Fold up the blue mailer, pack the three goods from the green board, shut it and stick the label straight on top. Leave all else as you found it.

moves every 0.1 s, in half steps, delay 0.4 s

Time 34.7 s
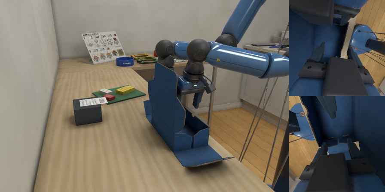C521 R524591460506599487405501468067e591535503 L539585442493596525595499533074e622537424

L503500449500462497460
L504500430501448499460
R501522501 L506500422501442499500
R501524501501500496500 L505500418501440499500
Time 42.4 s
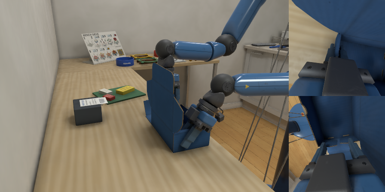C521 R524591460506599487405501468073e591535503 L531602408446582483468499595019e641545421

hold
L496502496500500500497
L496502496500500500497
L496502496499500499497
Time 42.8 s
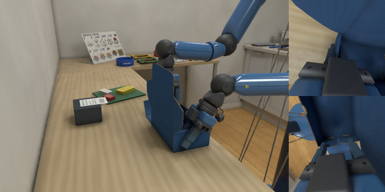C521 R524591460506599487405501468073e591535503 L531603407446582482469499595018e641545421

L496502496499500499497
L496504496500500500497
L496504496500500500497
L496502496499500499497
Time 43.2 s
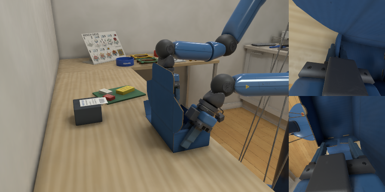C521 R524591460506599487405501468073e591535503 L531603407446582483469499595016e641545421

L496502496499500499497
L494502497500500500497
L496502499500500500497
L494504497500500500497
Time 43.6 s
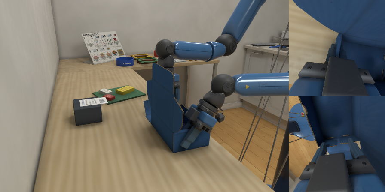C521 R524591460506599487405501468073e591535503 L531603407446582483469499595015e641545421

L494510497500500500497
L493516496500500500497
R503524500 L490524496500500500497
R503524497 L490530496499500499497
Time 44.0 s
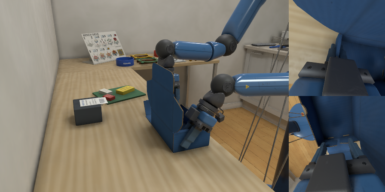C521 R524591460506599487405501468073e591535503 L531602407446582482469500595015e641545421

L490536496
R504524496 L491540495497500497497
R504524493 L491540492490500496497
L492538490483500495497
